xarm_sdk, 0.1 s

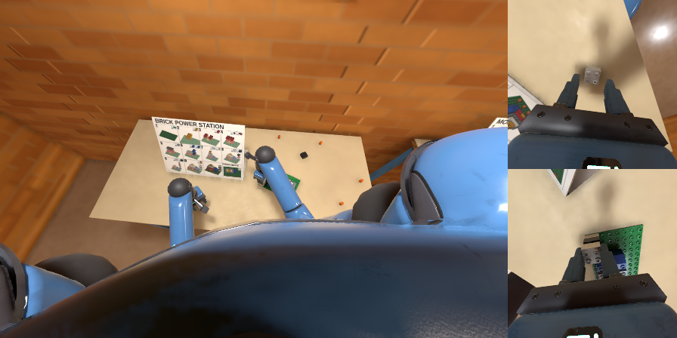R 395 -123 810, 0 0 -100, 75 -66 0, 30. L 339 195 797, 0 0 -100, -48 88 0, 47. Base. Camera 90 -13 1582, 42 -9 -90, -22 -98 0
right.set_servo_cartesian([395.2, -123.4, 809.6, 179.9, -0.1, 48.8])
right.set_gripper_position(275)
left.set_servo_cartesian([338.9, 195.0, 796.7, -179.8, 0.2, -151.2])
left.set_gripper_position(420)
base.move(0.0, 0.0, 0.0)

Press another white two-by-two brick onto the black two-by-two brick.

right.set_servo_cartesian([396.3, -123.6, 808.3, 179.9, -0.1, 49.3])
right.set_gripper_position(3)
left.set_servo_cartesian([339.0, 194.9, 796.7, -179.8, 0.2, -151.2])
base.move(0.1, 0.1, 0.0)
